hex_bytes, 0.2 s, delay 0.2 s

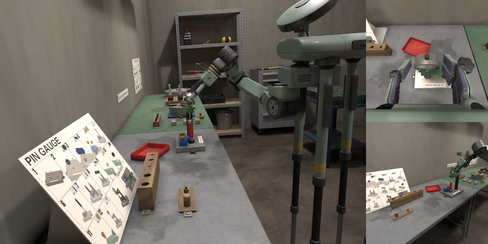R 21 205 1254, -72 70 -1, -1 0 100, 73. Base. Camera 446, -2 25 97, 100 7 0

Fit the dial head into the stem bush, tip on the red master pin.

7DA8016DC800800800095800800800
